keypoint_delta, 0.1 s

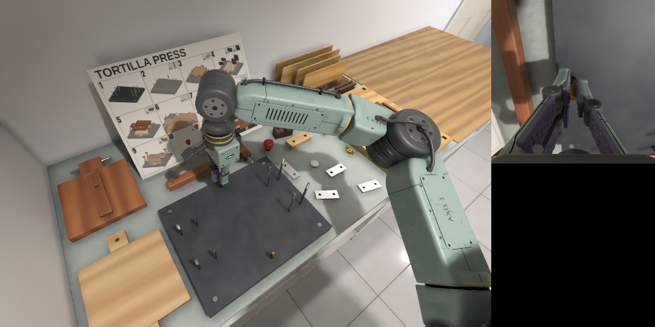R -46 497 359, -1 100 0, 55 1 -83, 6. Base. Camera 1444, 2 78 63, 100 -3 0

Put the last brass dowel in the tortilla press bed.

R499517500505499495498499505 B500500500
